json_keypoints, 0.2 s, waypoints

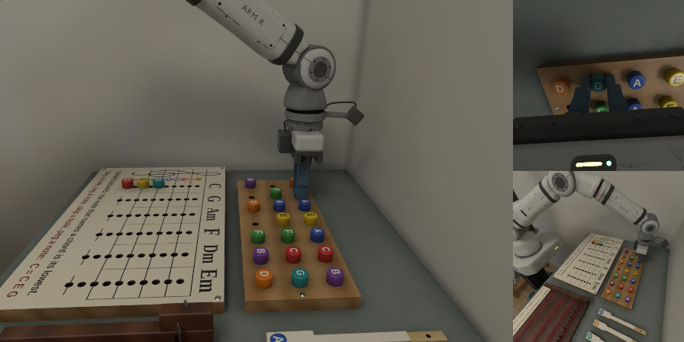R 705 200 14, 0 0 -100, 0 -100 0, 21. Camera 571 -434 305, 8 93 -37, 100 -7 2
{"arm": {"points": [705.5, 199.8, 134.4, 705.1, 219.9, 14.4, 705.1, 179.3, 14.5]}}

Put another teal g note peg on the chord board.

{"arm": {"points": [705.4, 199.9, 145.3, 705.0, 215.4, 25.3, 705.0, 183.8, 25.4]}}
